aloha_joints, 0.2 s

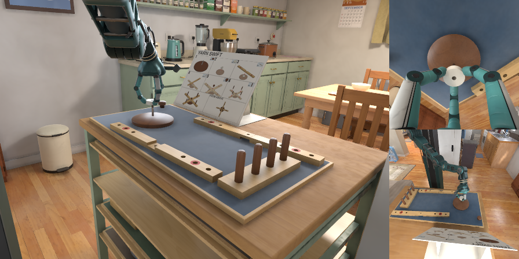R joints -72 55 45 -23 -67 -143, 307 581 98, -1 0 -100, -79 -62 1, 36, tips 0 -26 152, 23 13 152, -23 13 152. Torso joints 691. Base. Camera 68 -366 332, 38 86 -34, 92 -39 4
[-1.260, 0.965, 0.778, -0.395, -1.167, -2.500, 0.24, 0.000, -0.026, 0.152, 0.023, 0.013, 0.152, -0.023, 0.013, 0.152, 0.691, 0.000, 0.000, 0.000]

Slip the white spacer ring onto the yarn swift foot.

[-1.258, 0.964, 0.766, -0.397, -1.154, -2.497, 0.14, 0.000, -0.009, 0.145, 0.006, -0.003, 0.143, -0.007, -0.001, 0.143, 0.691, 0.000, 0.000, 0.000]
